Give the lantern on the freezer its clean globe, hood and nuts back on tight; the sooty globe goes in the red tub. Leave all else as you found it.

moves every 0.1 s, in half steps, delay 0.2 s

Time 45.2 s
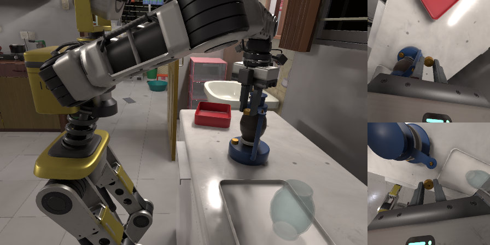C523 R545561398501600500557499418024e509501337 L567560456500600499588501547023e504496489

R461612487500554503500 L508616530500506500500e520572531
R481616493500552500500 L505618512500506500500e520572517
R492612497500552500500 L501612501500506500500
R496600498500550500500 L500600497
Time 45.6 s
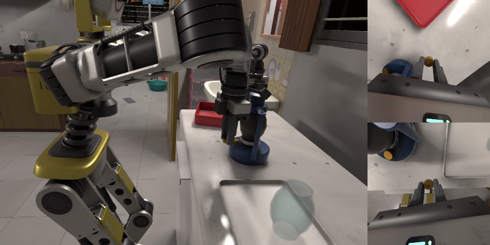C523 R534583394500600500522500402024e508506329 L569583466500600500590501543023e507508497

R500580500500538500500 L499578499501504499500
R500558500500526500500 L500558500
R501536499 L500536500
R500520500500504497520 L500522500499500499521
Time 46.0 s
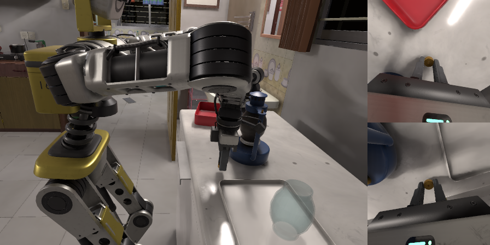C523 R533603394499600500490500400024e512515332 L569602466500600500592500540023e510519497

R500508500
R500502500500500500500
hold
hold
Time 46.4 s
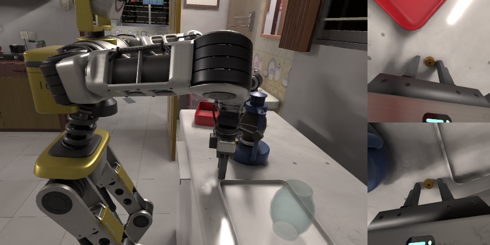C523 R533607394500600500487500401044e513518333 L569607466500600500592500540044e511522496

hold
R500486500 L500486500
R500470500e494478500 L500470500
R499444501 L500462500
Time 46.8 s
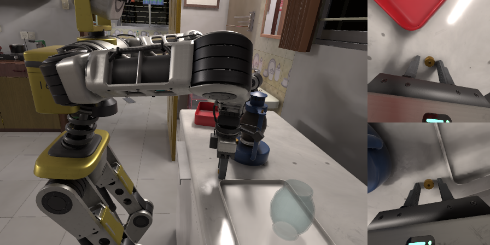C523 R533606394500600500487500401044e513518333 L569606466500600500592500540044e511522496

R500420500500500500532 L500468500
R500394500 L500480500
R500376500
R503368503
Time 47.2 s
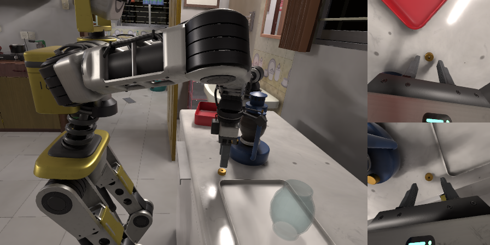C523 R533593394500600500487500401073e511512331 L569599466501600500592499540044e510519497

R509368508500498500500e476444503
R524376524e487448528
R542386543499498501500
R560408564
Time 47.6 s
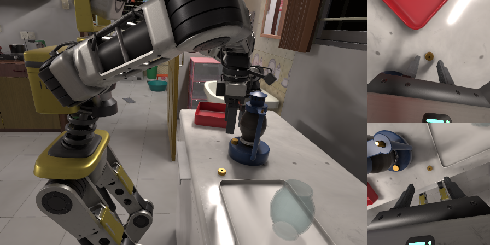C523 R535565395501600500487500401076e505500329 L569599466500600500592500540044e509518497

R575430578 L500500500
R579450582500498500500
R576464579
R563484564
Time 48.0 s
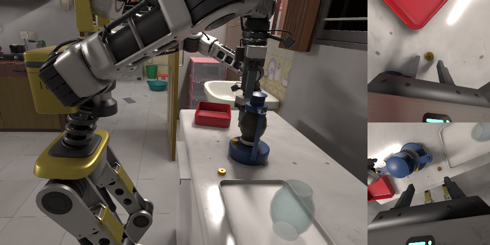C523 R548546409499600500488500401076e508494345 L569599466500600500592500540044e509518497

R547504549
R528520526
R514526509
R504518502
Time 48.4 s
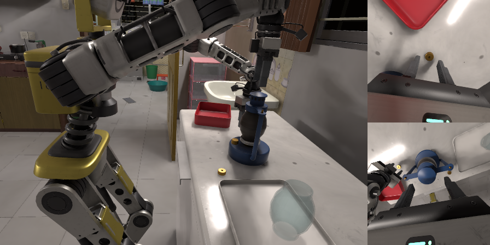C523 R560544422499600500489500401076e512498369 L569599466501600500592500540044e509518497

hold
hold
hold
hold
R500508500500498500500
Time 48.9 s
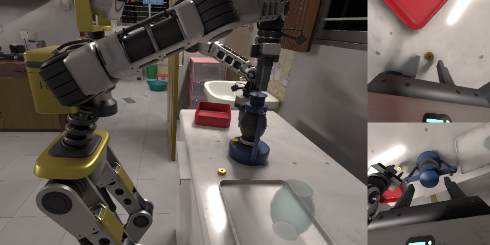C523 R560546422500600500489500401076e513499369 L569599466501600500592500540044e509518497

R499518499
R497534497
R499542496
R499538499
R500524500
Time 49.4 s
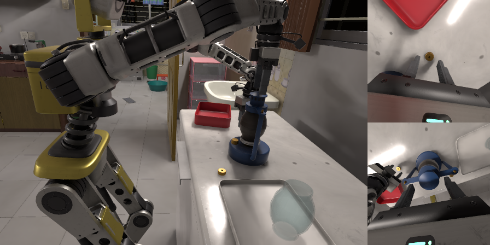C523 R560551421500600500490500401076e514501366 L569599466501600500592500540044e509518497

R500510500
R500504500
hold
R500500500500498500471
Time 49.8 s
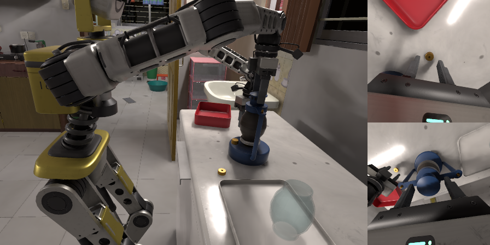C523 R560556421500600500490500401076e514503366 L569599466500600500592500540044e509518497

hold
R500500500500500500500
R500500500
hold
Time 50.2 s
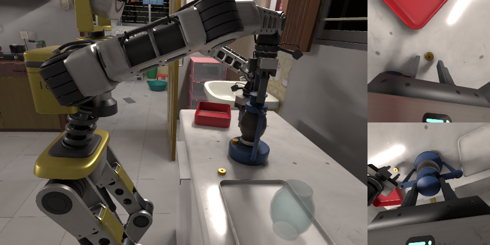C523 R560556421500600500490500400053e514503366 L569599466500600500592500540044e509518497

hold
R500488500
R500474500
R500454497500502500500
R499444490500506500500
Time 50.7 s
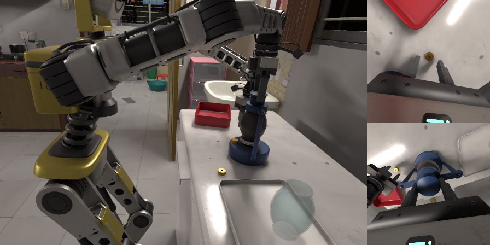C523 R560554421500600500490500400053e514503366 L569599466500600500592500540044e509518497

R496448466500512500500
R495462437500520500500
R494482406500526500500
R489498383500532500500e478480394
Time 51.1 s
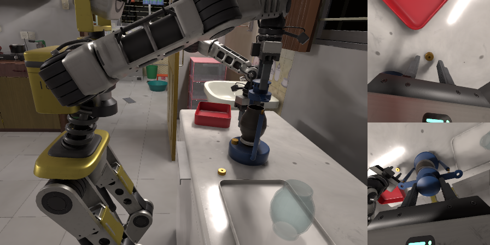C523 R560544417500600500484500401053e512498365 L569599466500600500592500540044e509518497

R489506370500534500500
R487508369500534500500
R489524373499534501500
R489546383499534501500
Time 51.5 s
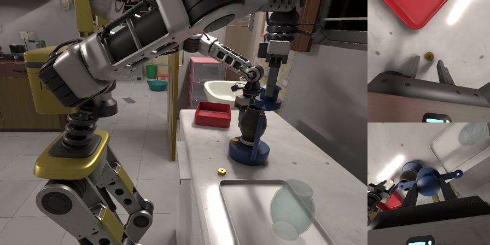C523 R557543392500600500461500408053e508494343 L569599466500600500592500540044e509518497

R494578406499536501500
R495604435500536500500
R496622466500534500500e499538469
R499628487500534500500e512538489
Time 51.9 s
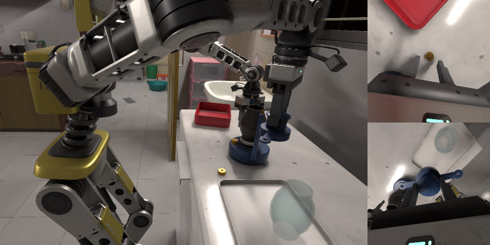C523 R555556369500600500439500421053e501499324 L569599466501600500592500540044e509518497

R499626499500532500500e520540501
R500618500500530500500
R500594500500524500500
R500568500500516500500
